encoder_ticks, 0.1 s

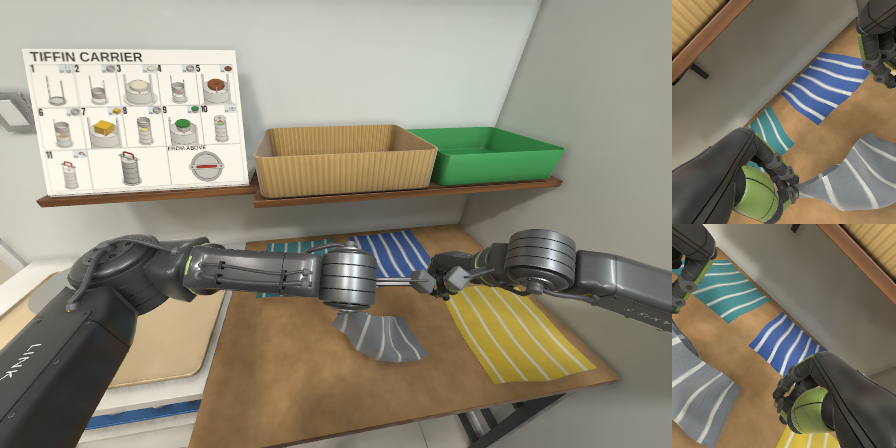R joints 79 83 -72 138 -114 71 -129, 385 -281 930, 1 0 -100, 99 12 0, 0, tips 17 51 121, 23 58 124, 5 36 120, -10 43 56, -22 42 51. L joints 90 5 -85 113 54 -99 94, 393 -86 929, 2 1 -100, -99 15 -1, 0, tips 17 -33 123, 24 -46 124, 6 -43 123, -10 -43 56, -22 -41 51. Torso joints 342. Base. Head -9 34. Camera 109 -15 1329, 81 -12 -57, -15 -99 0
2946,2997,1229,3618,750,2856,581,0,17,51,121,23,58,124,5,36,120,-10,43,56,-22,42,51,3072,2109,1076,3336,2661,918,3123,0,17,-33,123,24,-46,124,6,-43,123,-10,-43,56,-22,-41,51,342,0,0,2048,1951,2440

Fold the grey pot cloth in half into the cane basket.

2961,2996,1223,3617,757,2861,580,0,19,69,110,21,47,120,5,37,118,-11,44,56,-21,42,51,3079,2109,1078,3337,2670,919,3124,0,18,-60,112,19,-33,117,4,-33,116,-10,-43,55,-21,-41,52,339,0,0,2048,1950,2440
